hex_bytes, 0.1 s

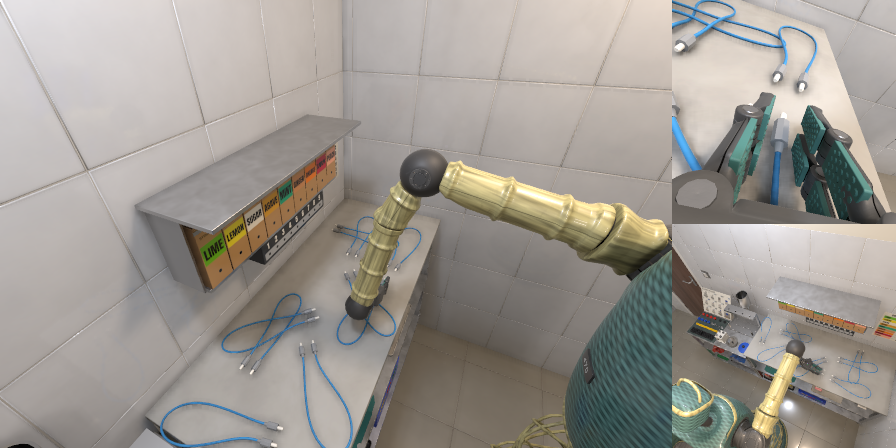R 152 886 870, 43 38 82, 89 0 -46, 29. Base. Camera 919, -1 57 82, 100 2 0

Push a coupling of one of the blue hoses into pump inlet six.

7EF8068197EF80A7FDBDB800800800
